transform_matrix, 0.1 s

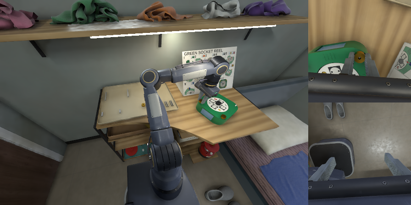R 328 -348 842, 0 0 -100, 0 -100 0, 110. L 358 450 859, 1 0 -100, -17 99 0, 23. Base. Head 78 47. Camera -13 79 1309, 14 67 -73, 98 -20 0
right matrix: 1.000 0.000 -0.002 0.328 0.000 -1.000 0.001 -0.348 -0.002 -0.001 -1.000 0.842; gripper: 0.110
left matrix: -0.985 -0.172 0.005 0.358 -0.172 0.985 0.002 0.450 -0.006 0.001 -1.000 0.859; gripper: 0.023
base: 0.000 0.000 0.000
head: 1.370 0.821

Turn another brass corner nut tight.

right matrix: 1.000 0.000 -0.001 0.328 0.000 -1.000 0.001 -0.348 -0.001 -0.001 -1.000 0.842
left matrix: -0.985 -0.171 0.005 0.357 -0.171 0.985 0.002 0.451 -0.005 0.001 -1.000 0.857; gripper: 0.038
head: 1.369 0.821
